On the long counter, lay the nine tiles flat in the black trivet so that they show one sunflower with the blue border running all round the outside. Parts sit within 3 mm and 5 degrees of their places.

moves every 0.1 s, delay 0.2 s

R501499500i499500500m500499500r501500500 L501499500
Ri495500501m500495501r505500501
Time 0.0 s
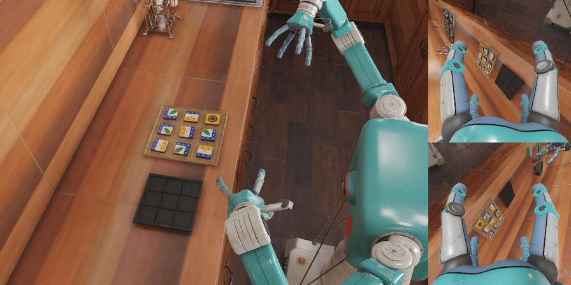C551 R558686490460562432411457514126t500427623i572500623m500572623r428500623e624708542 L519696367506567574583538460126t500573623i573500623m500427623r427500623e549716293

Ri483500504m500479505r517500504
Ri483500504m500479505r517500504
Ri484500503m500479504r516500503
Ri488500501m500479501r512500501
Ri491500500m500479500r509500500
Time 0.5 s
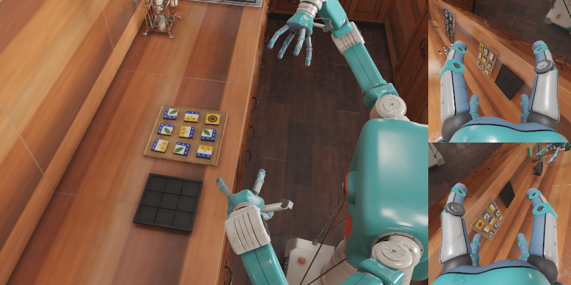C551 R558686490460562432411457514117t500427623i560500626m500558627r440500626e624708542 L519697367506567574583537460126t500573623i573500623m500427623r427500623e549716293

Ri493500499m500479498r507500499
Ri494500499m500480497r506500499
Ri494500498m500480495r506500498
Ri494500498m500481494r506500498
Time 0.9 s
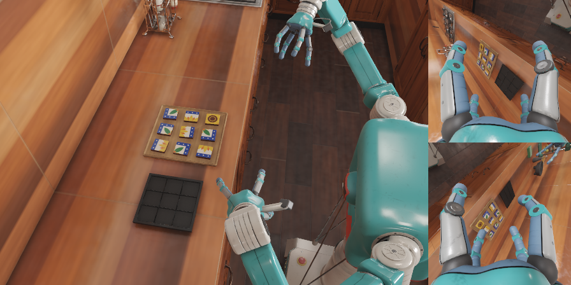C551 R558686490460562432411457514093t500427623i548500627m500534628r452500627e624708542 L519697367506567574583537460126t500573623i573500623m500427623r427500623e549716293

Ri494500498m500482492r506500498
Rt500499500i494500498m500482491r506500498
Rm500483490
Rm500484489
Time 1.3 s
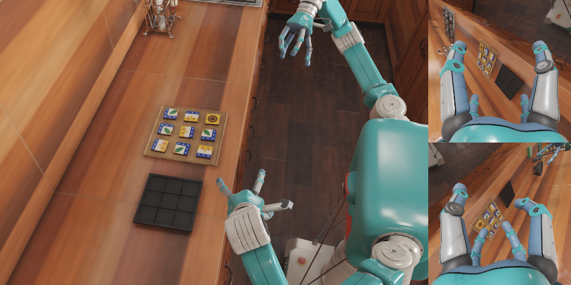C551 R558686490460562432411457514071t500427623i540500625m500512622r460500625e624708542 L519697367506567574583537460126t500573623i573500623m500427623r427500623e549716293

R501498499m500485488
R502497499m500487487
Rm500489488
Rm500493490
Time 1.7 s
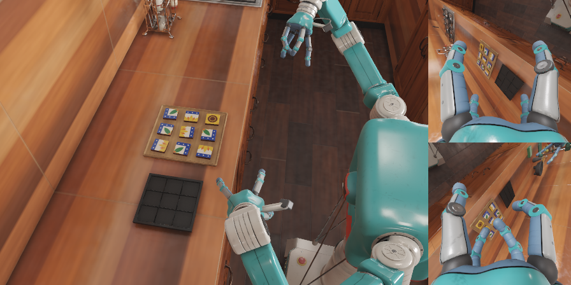C551 R558686490460562432411457514053t500426623i537500624m500493610r463500624e624708542 L519697367506567574583537460126t500573623i573500623m500427623r427500623e549716293

Rm500496492
Rm500498493
R501498500m500499494 L501497499
R502493500m500499494e494500499 L502492499e497499503
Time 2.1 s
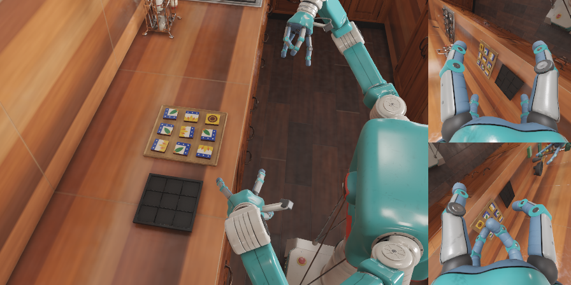C551 R559685490460562432411457514043t500426623i536500624m500483597r464500624e624708542 L519697367506567574583537460126t500573623i573500623m500427623r427500623e549716293

R502485499m500500494e489496498 L502485500e495494506
R502478499m500500494e489488497 L501478500e495487507
R502473499m500500494e489483496 L501474499e496482508
R501470500m500501494e488481494 L502470500e496479509
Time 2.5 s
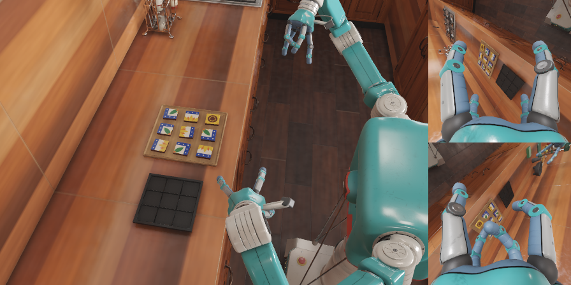C551 R559682490460562432411457514042t500426623i536500624m500482590r464500624e621707541 L519693367506566574583538460126t500573623i573500623m500427623r427500623e547714295

R500473500m500501494e491481495 L501472500e497479507
R500477500m500501495e494483497 L500477500e499481504
R501478500e494484497 L500479500e499482503
R501482500e496486498 L501482500e499485502
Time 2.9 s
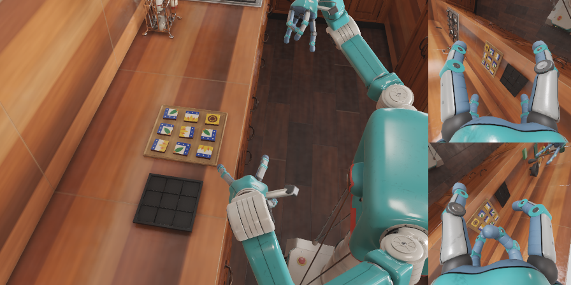C551 R559670490460562432411457514043t500426623i536500624m500482582r464500624e616699539 L519681367506567574583537460126t500573623i573500623m500427623r427500623e546705298

R500489500m500500499e496493499 L500489500e499491501
Re496499499 Le499498501
R500499499
hold
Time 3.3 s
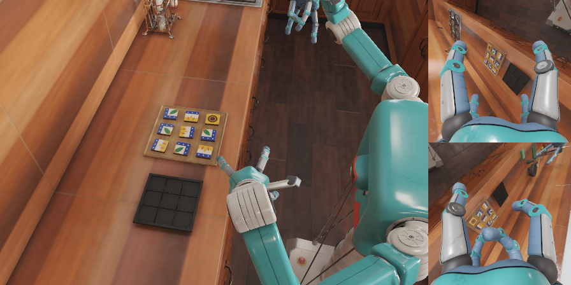C551 R559663490460562432411457514043t500426623i536500624m500483579r464500624e614693538 L519674367506567574584537460126t500573623i573500623m500427623r427500623e545699299

hold
hold
B500500503
B501500511
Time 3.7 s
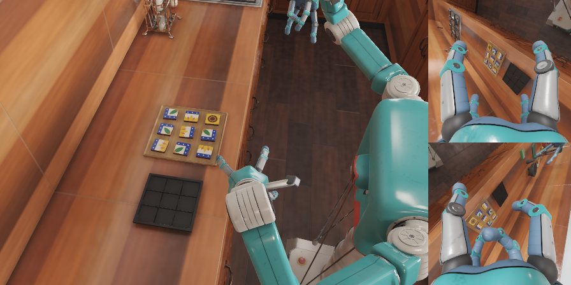C551 R559663490460562432411457514043t500426623i536500624m500483579r464500624e614693538 L518675367506567574584537460126t500573623i573500623m500427623r427500623e545699299

B503500525
L502499498 B505501540
L501499498 B506502551
R498499499 B507503559
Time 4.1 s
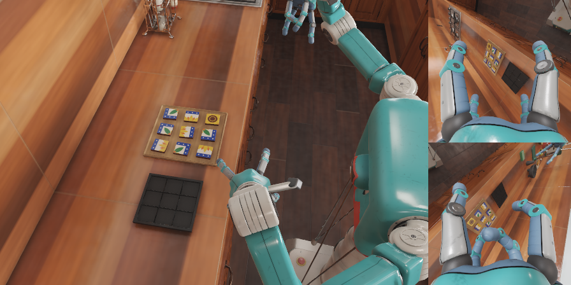C551 R557663489461562431410457512043t500426623i536500624m500483579r464500624e609693537 L519674365505567574584537461126t500573623i573500623m500427623r427500623e548699297

L500499500 B508505565
L501499499 B509507567
R500499499 B509510564
B509512560
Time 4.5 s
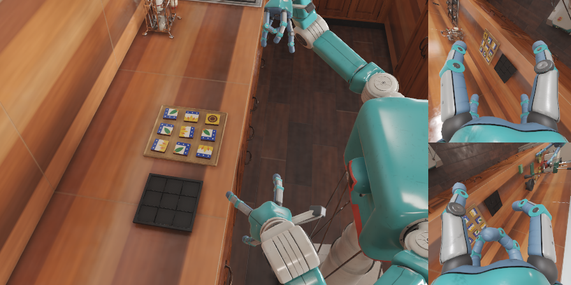C551 R540663475474562426410457497043t500426623i536500624m500483579r464500624e581693531 L525674346492567574590537476126t500573623i573500623m500427623r427500623e566699283

B509515555
L500498500 B509517550
B508519540
B507521530
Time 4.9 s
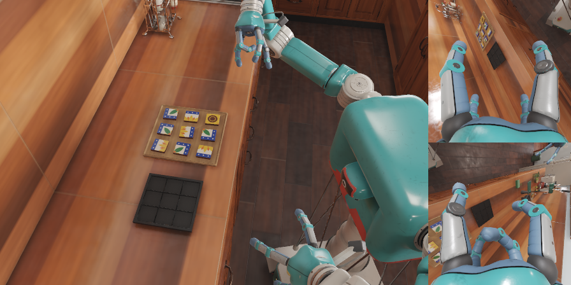C551 R521663451493562422413457474043t500426623i536500624m500483579r464500624e550693517 L538674322474567570593538499126t500573623i573500623m500427623r427500623e590699272

B507522522
L501498501 B505524511
hold
R503498503
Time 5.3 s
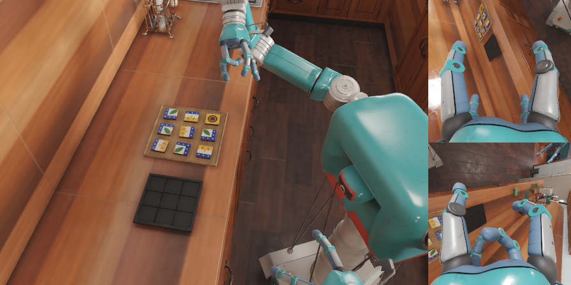C551 R513663438502562421417457464043t500426623i536500624m500483579r464500624e535693507 L545674312466567566592538510126t500573623i573500623m500427623r427500623e603699269

hold
hold
hold
hold
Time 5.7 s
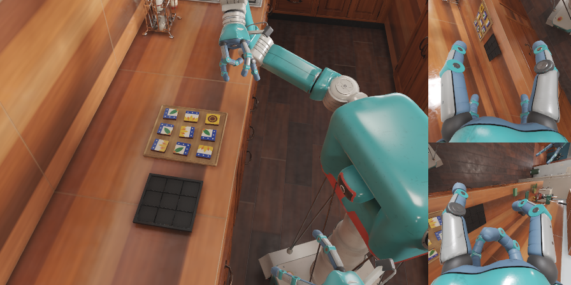C551 R514663439502562421417457465043t500426623i536500624m500483579r464500624e535693508 L545674312466567566592538509126t500573623i573500623m500427623r427500623e602699269

hold
hold
hold
R501499500500499501500t500499500 B500500500
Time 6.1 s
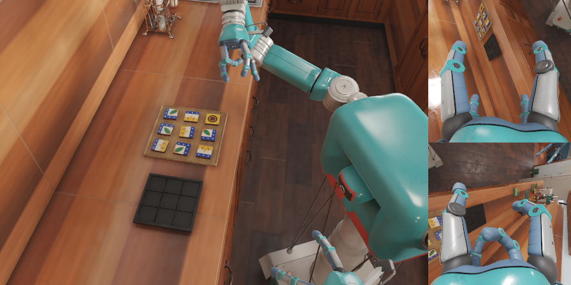C551 R514663439502562421417457465043t500426623i536500624m500483579r464500624e535693508 L544674312466567566592537510126t500573623i573500623m500427623r427500623e602699269

R501499500500496505500t500497499
R503499501500492510500
R502501503500488517500t500499499 L500499501
R500505502500483523500e504503508
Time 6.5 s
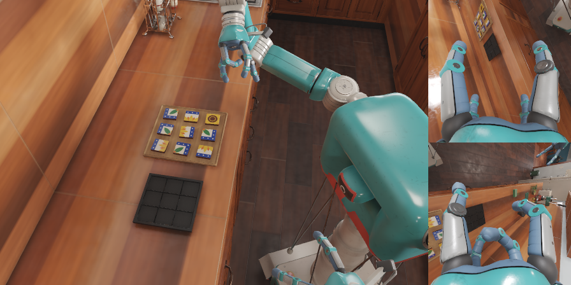C551 R513664438502562421418456463044t500425623i536500624m500483579r464500624e535693507 L545675312466567566592537510126t500573623i573500623m500427623r427500623e604699269

R500508503501480527500
R501510505502480528500 L502498501
R499512505504480529500e504505508
R497515506505480529500e506504511 L500499500
